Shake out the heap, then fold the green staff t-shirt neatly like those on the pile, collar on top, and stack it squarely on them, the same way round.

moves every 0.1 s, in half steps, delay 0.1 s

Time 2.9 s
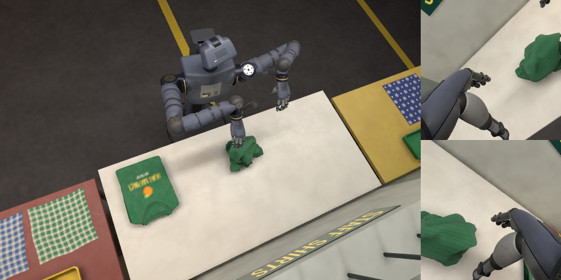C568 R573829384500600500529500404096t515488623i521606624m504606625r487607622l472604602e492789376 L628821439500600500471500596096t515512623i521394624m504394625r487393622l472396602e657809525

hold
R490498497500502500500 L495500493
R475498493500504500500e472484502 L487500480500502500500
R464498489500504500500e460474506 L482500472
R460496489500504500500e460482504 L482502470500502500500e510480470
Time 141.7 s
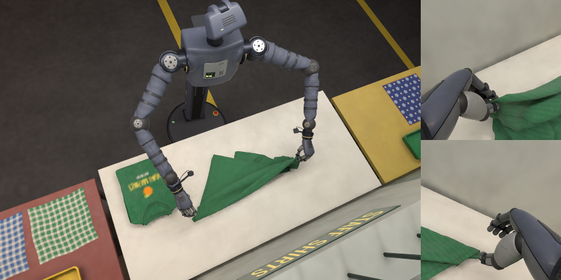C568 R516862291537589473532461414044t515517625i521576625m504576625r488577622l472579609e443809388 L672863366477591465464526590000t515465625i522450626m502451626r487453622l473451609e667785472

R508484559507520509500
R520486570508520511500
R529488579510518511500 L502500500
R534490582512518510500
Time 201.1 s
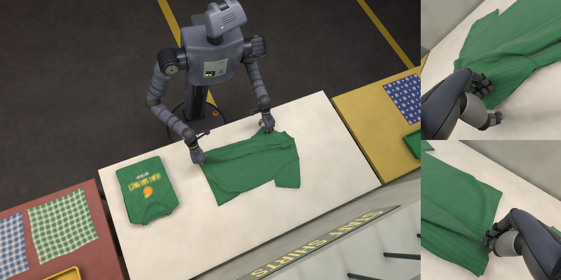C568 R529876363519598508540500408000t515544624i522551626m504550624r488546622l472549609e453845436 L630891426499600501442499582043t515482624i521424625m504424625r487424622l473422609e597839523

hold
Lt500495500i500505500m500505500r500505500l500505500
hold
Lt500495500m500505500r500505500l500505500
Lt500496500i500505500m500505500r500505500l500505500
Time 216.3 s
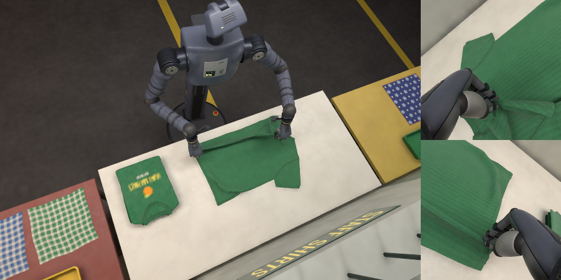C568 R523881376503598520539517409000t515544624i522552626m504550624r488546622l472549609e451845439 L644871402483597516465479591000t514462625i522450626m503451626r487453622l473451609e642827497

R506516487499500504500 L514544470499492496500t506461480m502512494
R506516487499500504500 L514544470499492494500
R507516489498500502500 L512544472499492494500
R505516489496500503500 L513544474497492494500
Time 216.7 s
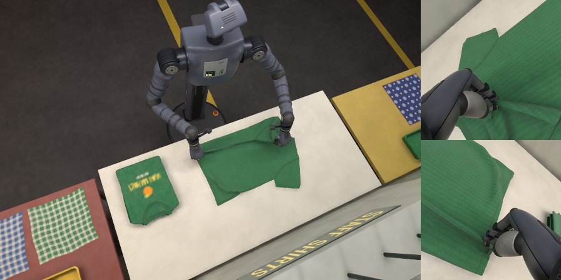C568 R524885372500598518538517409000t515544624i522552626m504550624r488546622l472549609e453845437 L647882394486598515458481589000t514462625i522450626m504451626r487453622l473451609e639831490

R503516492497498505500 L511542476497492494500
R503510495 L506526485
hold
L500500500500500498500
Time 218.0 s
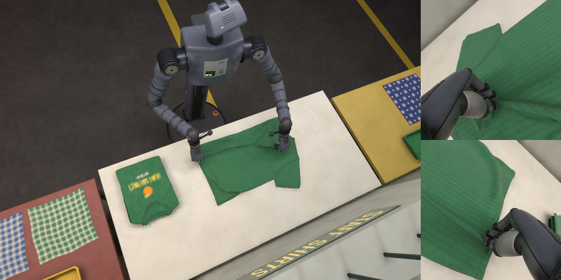C568 R525887371498598517539517409000t515544624i522552626m504550624r488546622l472549609e455845436 L649887391488598513455482588000t514462625i522450626m504451627r487453622l473451609e636833486

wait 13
Rt504531483i496478490m501493496r500501500 Lt505463481i496520490m501512493l499499500
Rt502517491i498490495m501502498r499508501l498506501 Lt503477490i498509496m500502497r500492501l498494501
Rt500491500i499509500m501512500r499519502l498519501 Lt501503497i499488500m500486500r499479501l498479501
Rt499473501i499519499m500524501r499526500l499527500 Lt502520500i499478501m501474501r500473500l499475500
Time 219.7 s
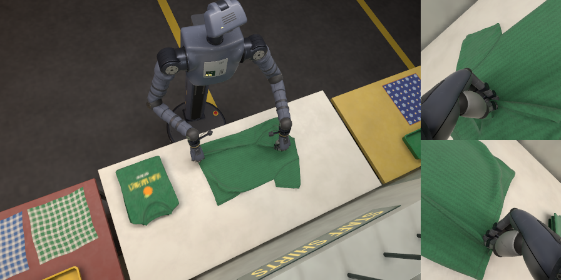C568 R525887371498598517539517409000t515545623i523554626m504554624r487554623l471555610e455845436 L649887391488598513455482588000t514460624i522448626m503448626r487445623l471444610e636833486

Rt500470501i499521499m500522501r500520500l501520499 Lt502525500i499474499m501479500r500480500l501480499
Ri499518499m500516501r501509498l501511499 Li499481499m501487499r501492499
Rt500492500m500506501r501506499l502506499 Lt500508500i500492499m501494499r501495499l501494499
Ri500503500m500501500
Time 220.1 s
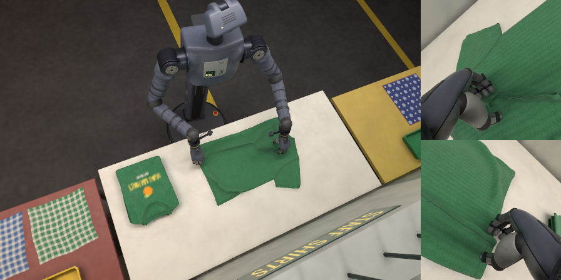C568 R525887371498598517539517409045t515516624i521576625m504577625r487573622l472576610e455845436 L649887391488598513455482588044t515484624i521423625m504426625r487426622l472424609e636833486

Rt500501500
hold
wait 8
R500494500 L500496500
R502474500496500503500 L500480500499502496500
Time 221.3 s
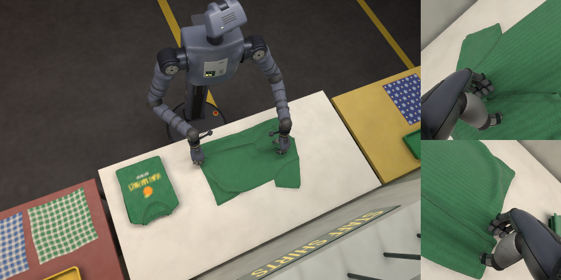C568 R525886371498598517539517409044t515517624i521576625m504576625r488576622l473579609e455845436 L649886391488598513455483588044t515483624i521424625m504424626r488423621l472421609e636833486

R504456497495500505500 L500466498497504492500
R505454495494500503500 L499464496497504492500
R508460487494500503500 L501466494499504494500
R515468476494500501500 L504468487497502494500
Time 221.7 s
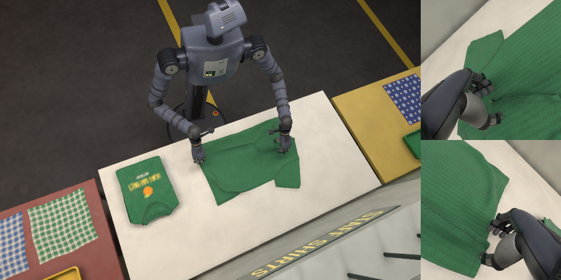C568 R526877369495599512538513409044t515517624i521576625m504576625r488576622l473579609e456845433 L649879390494599512457487589044t515483624i521424625m504424626r488423621l472421609e638832487

R521472465494500499500 L508470483495502497500
R522478458496500499500 L511472476496502499500
R524482454495500497500 L514476470496502499500
R522490456495500497500 L514484470496502499500
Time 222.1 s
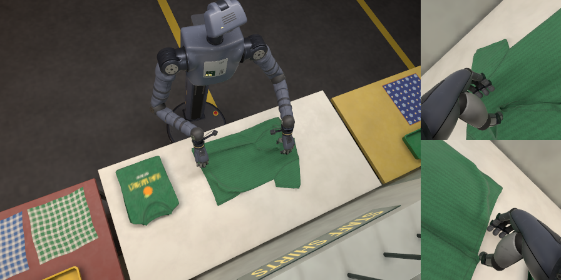C568 R531872359497600509539509408044t515517624i521576625m504576625r488576622l473579609e462845426 L652873384496600508458491590044t515483624i521424625m504424626r488423621l472421609e639831483

R520494459496500499500 L514488470495502497500
R520496459496500499500 L512492470
R520496459496500499500 L512496470496500499500
R522498458496500499500 L514496468496502499500
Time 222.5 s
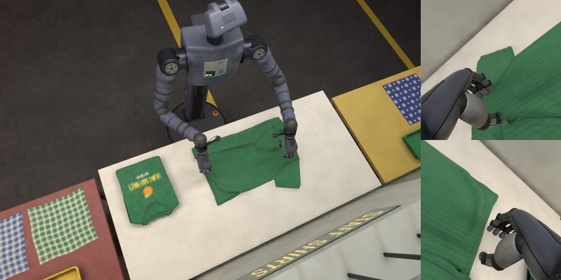C568 R535872351498600506539507408044t515517624i521576625m504576625r488576622l473579609e467843420 L654872378497600506458493591044t515483624i521424625m504424626r488423621l472421609e639830477

R522498456496500499500 L514496468496502499500
R522498455496500499500 L516496468496502499500
R522498455496500499500 L515498466495502497500
R522498455496500499500 L515498466495500497500
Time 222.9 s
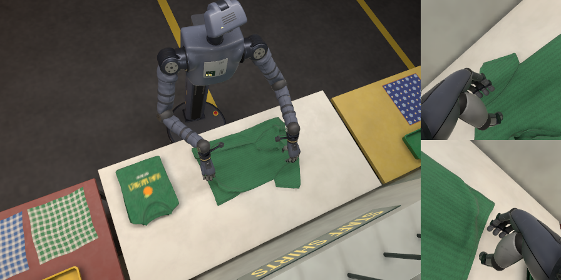C568 R541871339499600503539504408044t515517624i521576625m504576625r488576622l473579609e473841414 L658871370499600503460497592044t515483624i521424625m504424626r488423621l472421609e639830471

R518498459e511482466 L514500468496500499500
R511500476498500498500e501486476 L507500481
L501498496
hold
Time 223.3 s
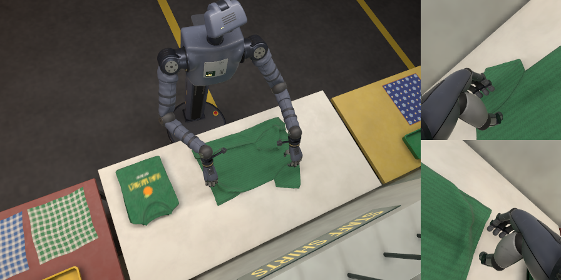C568 R543871335499600502539502408044t515517624i521576625m504576625r488576622l473579609e475838409 L659871366499600501460498592044t515483624i521424625m504424626r488423621l472421609e639829467

hold
hold
hold
hold
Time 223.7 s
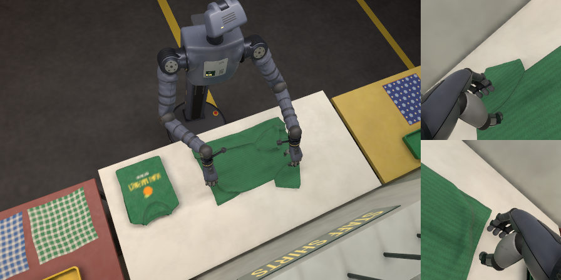C568 R543871335499600502539502408044t515517624i521576625m504576625r488576622l473579609e475839409 L660871366499600501460498592044t515483624i521424625m504424626r488423621l472421609e639829467

R500498500
Re501510496 Le502510498
Re501516494 L500498500e504516497
Re501520494 Le506518497
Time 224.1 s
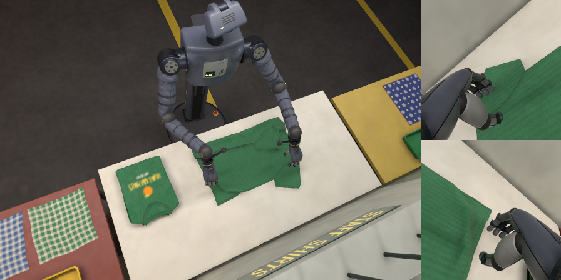C568 R543871335499600502539502408044t515517624i521576625m504576625r488576622l473579609e475840409 L659871366499600501460499592044t515483624i521424625m504424626r488423621l472421609e639831467

R500496498e501520492 Le508518497
Re501524490 Le508522497
Re503526490 Le508524497
Re503530490 Le510526497
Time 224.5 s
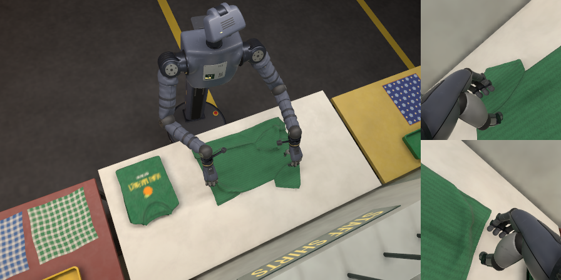C568 R543871335499600502539502408044t515517624i521576625m504576625r488576622l473579609e475846407 L660871366499600501460499592044t515483624i521424625m504424626r488423621l472421609e641836467

Re504530487 Le509528495
Re504530485 Le509530493
Re506530485 Le509528493
Re506530485 Le509528493
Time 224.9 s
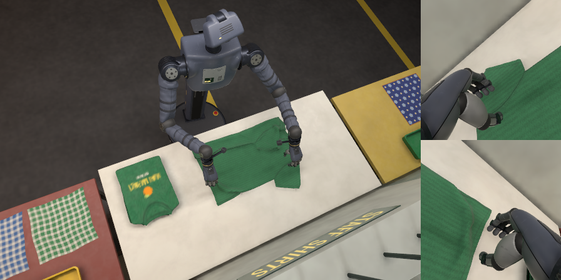C568 R543871335499600502539502408044t515517624i521576625m504576625r488576622l473579609e476852404 L660871366499600501460499592044t515483624i521424625m504424626r488423621l472421609e643842465

Re506530485 Le509528493
Re506530485 Le509528491
Re508528485 Le509528491
Re508528485 Le509528491
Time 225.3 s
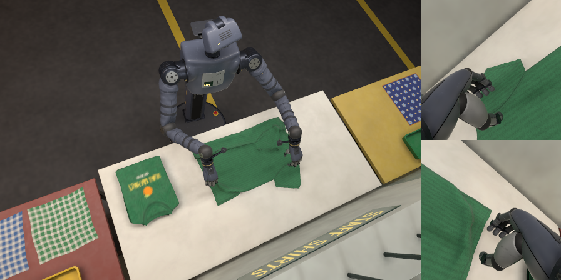C568 R543871335499600502539502408044t515517624i521576625m504576625r488576622l473579609e477859401 L660871366499600501460499592044t515483624i521424625m504424626r488423621l472421609e645849464

R500500500e508528483 Le509528489
Re508526483 L500500500e509528489
Re508522487 Le507522491
Re507516489 Le505516493
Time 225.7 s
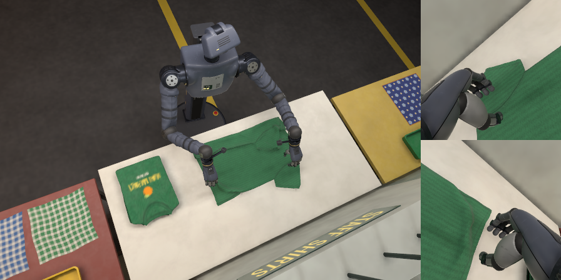C568 R543871335500600502539502408044t515517624i521576625m504576625r488576622l473579609e479865397 L660871366499600501460499592044t515483624i521424625m504424626r488423621l472421609e646854461

Re505514491 L500500500e503514494
Le503512495
R500502500
hold
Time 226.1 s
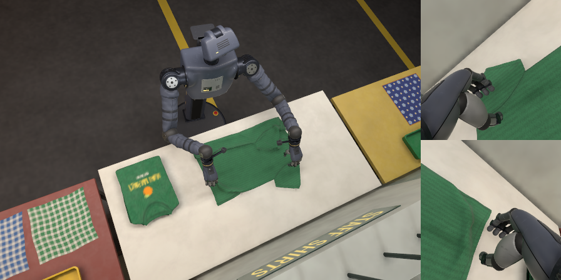C568 R543871335500600502539502408044t515517624i521576625m504576625r488576622l473579609e480867396 L660871366499600501460499592044t515483624i521424625m504424626r488423621l472421609e647857460

hold
hold
hold
R511502478e495484478 L509502475
R522502456e501470465 L519502451
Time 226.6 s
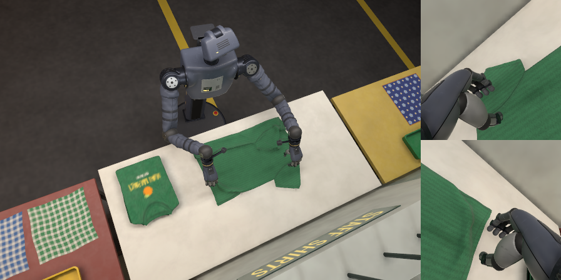C568 R544871333499600502539502408044t515517624i521576625m504576625r488576622l473579609e479866394 L660871364499600501460499592044t515483624i521424625m504424626r488423621l472421609e647856458

R525502448e514470470 L524504442
R525504450e514470474 L522506444500502498500
R524504454e508468473 L521504449
R522504456e513470478 L521504451
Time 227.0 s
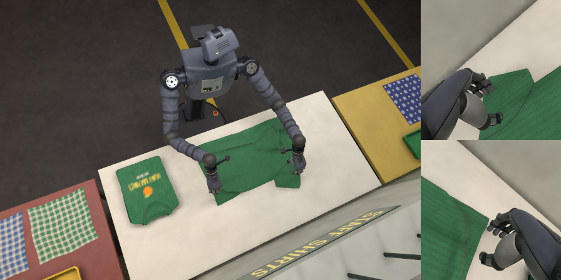C568 R549872322499600502539503408044t515517624i521576625m504576625r488576622l473579609e482858387 L665872352499600502461498592044t515483624i521424625m504424626r488423621l472421609e644852447

R520506457498498498500 L521508451
R520508457 L519510451
R520512459498500500500 L520512453
R521516463 L520514455
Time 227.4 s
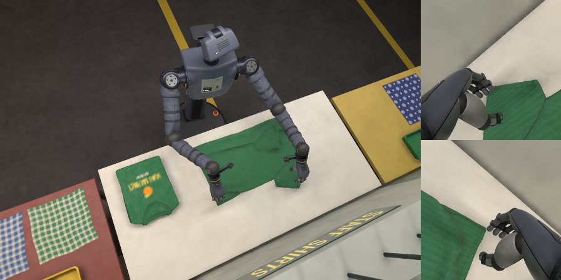C568 R554874311499600502540502408044t515517624i521576625m504576625r488576622l473579609e487853384 L670874340499600502461498592044t515483624i521424625m504424626r488423621l472421609e641846437

R517522463 L518522457
R517530463 L518532457
R515538466 L518538459
R514538470 L517540463
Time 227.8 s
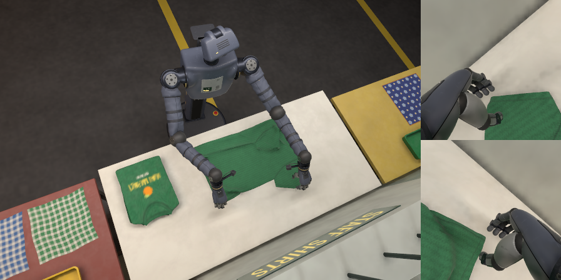C568 R558882303499600502540502408044t515517624i521576625m504576625r488576622l473579609e494849382 L674882330499600502461498592044t515483624i521424625m504424626r488423621l472421609e636839427

R508524483 L511526478
R503508495
hold
hold
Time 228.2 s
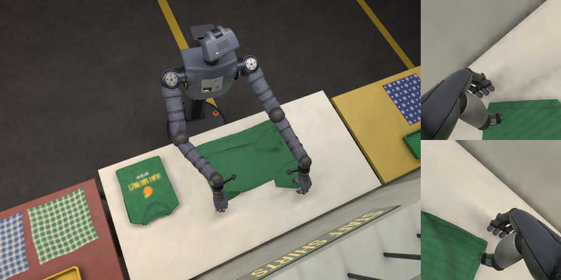C568 R558884302499600501540502408044t515517624i521576625m504576625r488576622l473579609e496848382 L675884328500600501461499592044t515483624i521424625m504424626r488423621l472421609e634835423

hold
hold
R502510498 L498510500
R506520497 L498520502
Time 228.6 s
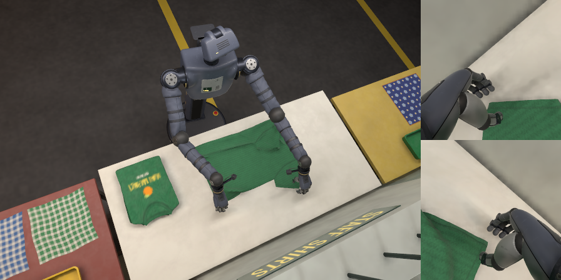C568 R559885302499600501540501408044t515517624i521576625m504576625r488576622l473579609e496848382 L675885328500600501461499592044t515483624i521424625m504424626r488423621l472421609e634836423

R508524497 L500526502
R506524497 L500524500500498500500
R502514500 L500514500
R500504500
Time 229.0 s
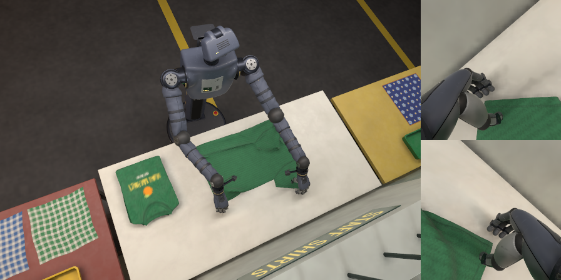C568 R560889301499600501540502408044t515517624i521576625m504576625r488576622l473579609e497848383 L675889329500600501460499592044t515483624i521424625m504424626r488423621l472421609e633837423

hold
hold
L500502500
R500502500 L500504500
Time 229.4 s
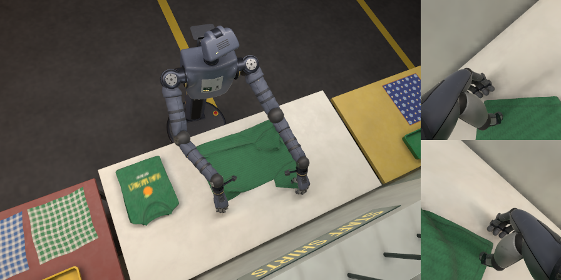C568 R560889301499600501540501408044t515517624i521576625m504576625r488576622l473579609e498848383 L675890329500600501460499592044t515483624i521424625m504424626r488423621l472421609e633836423

R500506500 L498504500
R498508500 L498506500
R498506502 L500508500
R500506500 L500506500
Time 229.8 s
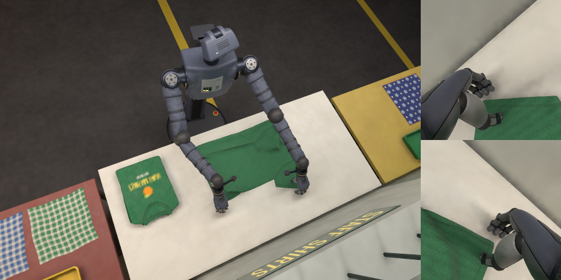C568 R560891301499600501540501408044t515517624i521576625m504576625r488576622l473579609e498849383 L675891329500600501460499592044t515483624i521424625m504424626r488423621l472421609e633837422

R500506500 L500504500
R500506500 L500508502
R500506500 L500508500
R500508500 L500510500
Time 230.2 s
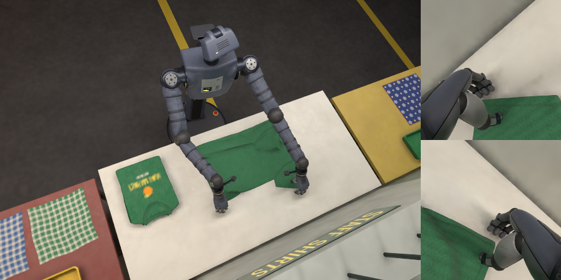C568 R560892301499600501540501408044t515517624i521576625m504576625r488576622l473579609e498849383 L675892329500600501460499592044t515483624i521424625m504424626r488423621l472421609e632836422

Lt499499500
R500510500500500500500
Ri499500500
Rt501500501
Lm500500499
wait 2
Rt500505500i500496500m500496500r500496500l500495500 Lt500495500i500504500m500504500r500504500l500505500
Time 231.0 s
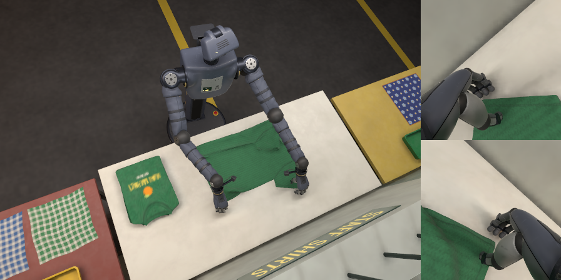C568 R560892301500600501540501408043t515518625i520576625m504576625r488576622l473579609e498849383 L675892329500600501460499592044t515483624i521424625m504424625r488423621l472421609e632836422

Ri501495500r500495500 Lr500505500l500506500
Rt500505500m500496500r500495500l500495500 Li500504500r500505500l500506500
Rt500506500i500495500m500496500r500495500l500495500 Lt500495500i500504500m500504500r500505500l500506500
Ri500495500m500496500r500495500l500495500 Li500504500m500504500r500505500l500505500
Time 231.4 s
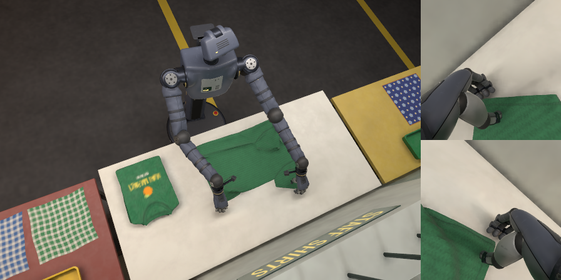C568 R560891301499600501540501408036t514520625i521571625m504571625r488571622l473573609e498849383 L675892329500600501460499592037t515480624i521428625m504428625r488429621l472428609e632836422

Rt501506499i500495500m500496500r500495500l500495500 Lt500495500i500504500r500505500l500505500
Rt501507499i500495500m500496500r500495500l500495500 Lt500495500i500504501m500504501r500505500l500505500
Ri500495500m500496500r500495500l500495500 Lt501494500i500504501m500504501r500505500l500505500
Ri500495500m500496500r500495500l500495500 Lt501494500i500505500m500504500r500505500l500505500
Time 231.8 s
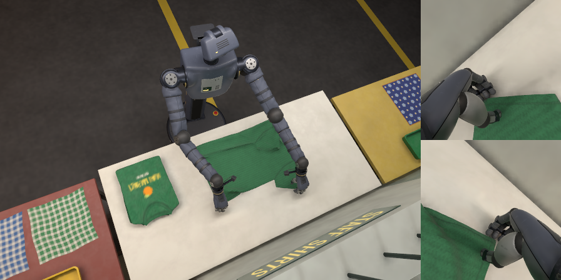C568 R560892301499600501540501408024t515525624i521564625m504566625r488564622l473566609e498849383 L675891329500600501460499592027t514476625i521433626m504434626r488436622l472436609e632836422

Rt500504500i500495500m500496500r500495500l500495500 Lt501494500i500507500m500506500r500505500l500505500
Rt500504500i500495500m500496500r500495500l500495500 Lt500493500i500507500m500506500r500505500l500505500
Rt500504500i500495500m500496500r500495500l500495500 L500512500t500493500i500506500m500505500r500505500l500505500
Rt500505500i500495500m500496500r500495500l500495500 Lt500493499i500507499m500506499r500505500l500505500
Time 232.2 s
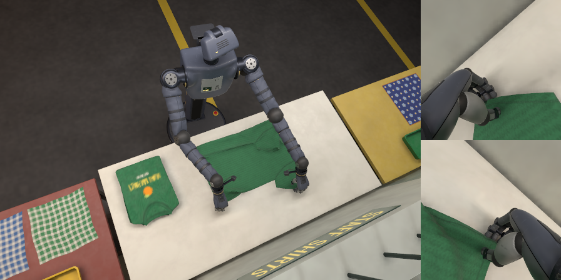C568 R560891302500600501540501408017t515528624i521558626m504561625r488558622l472560609e498849383 L675891329500600501460499592015t514471625i521441626m504440626r488442622l472442609e632836422

R500512498t500505500i500495500m500496500r500495500l500495500 Lt501492499i500507499m500506499r500505500l500505500
Rt500506500i500494500m500496500r500495500l500495500 Lt501492500i500506500m500505500r500505500l500505500
Rt500506500i500494500m500495500r500495500l500495500 Lt501494500i500505500m500504500r500505500l500505500
Rt500507500i500494499m500495500r500494500l500495500 Lt501494499i500505499m500504500r500505500l500505500
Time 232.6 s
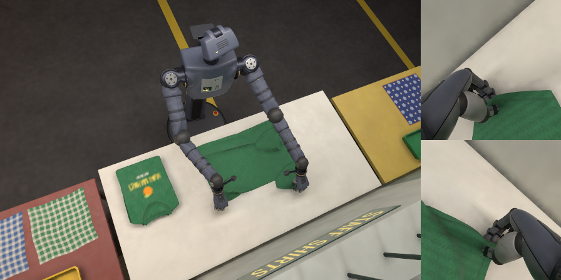C568 R560891302500600501540501408008t515531625i521553626m504556625r488552622l472554609e498849383 L675891329500600501460499592004t514466625i521447626m504446625r488447622l472447609e632836422

Rt500507499i500494498m500495500r500494500l500495500 Lt501492499i500506498m500505500r500505500l501504500
Rt500503499m500495500 Lm500505500r500505500
Rm500495500 Lt501499500m500505500r500503500
R500512498m500495500 Lt501491497i499503499m500502499
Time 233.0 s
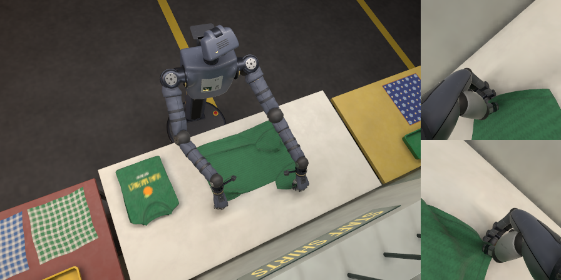C568 R560891301500600501540501408002t515532625i522549625m504550626r487547622l472549609e498849383 L675891329500600501460499592000t514464625i522451625m504451626r488453622l473451609e632836422

Rt501510498i499498499m500499499 Lt503477491i498510496m500505497
Rt503523492i498491496m500496497 Lt505465484i497516493m501508495
Rt504535485i498485493m501493495 Lt506463481i498519491m501510494
Rt505536483i498482491m501491495
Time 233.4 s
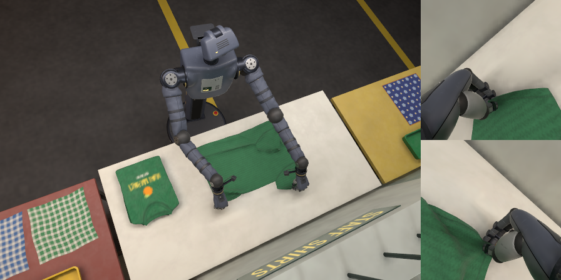C568 R560892302500600501540501408000t514535624i520550625m504550625r488547622l472549609e498849383 L675892329500600501460499592000t514460624i522450625m504450626r488453622l473451609e632836422

Ri499481491
Rt505535483 L502512500t506466482
R500512498t505535483i498480491 L502514500
Rm501490495
Rt505536482
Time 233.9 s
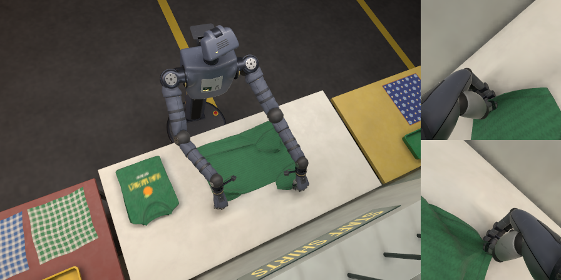C568 R560891301500600501540501408000t514536624i521550626m504550625r488547622l472549609e498849383 L675892329500600501460499592000t513460624i520450625m504450625r488453622l473451609e632836422

Ri498479490
Rt505537482m500490495
hold
hold
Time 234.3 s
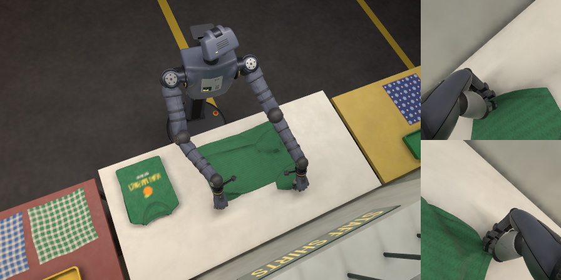C568 R560891301500600501540501408000t514535625i521549625m503549625r488547622l472549609e498849383 L675892329500600501460499592000t513460624i520450625m504450625r488453622l473451609e632836422

Rt505538482m502490495
hold
R500514498
hold
Rt505538481
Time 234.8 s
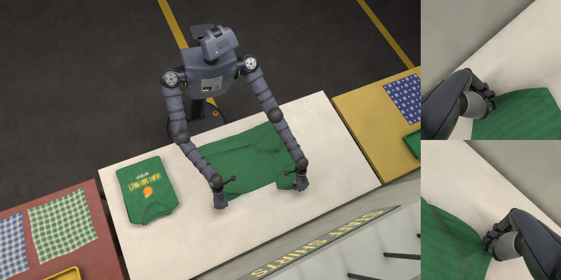C568 R560891301500600501540501408000t515536625i521550625m503549626r488547622l472549609e498849383 L675892329500600501460499592000t513460624i520450625m504450625r488453622l473451609e632836422

hold
R500512498
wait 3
R500514498
hold
hold
R498506500 L501500504
R497500505 L497488508
R497492506 L496476513
R495484509 L492464515
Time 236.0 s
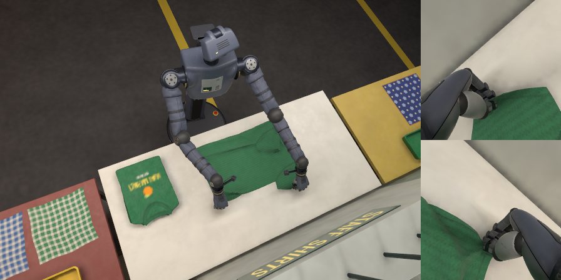C568 R560891302499600501540501408000t515536625i521550625m503549625r488547622l472549609e497850384 L674889330500600501460499592000t513460624i520450625m504450625r488453622l473451609e634840426

R495480509 L490462518
R495480509 L491466519
R495482511 L491468521
R493482511 L489468524
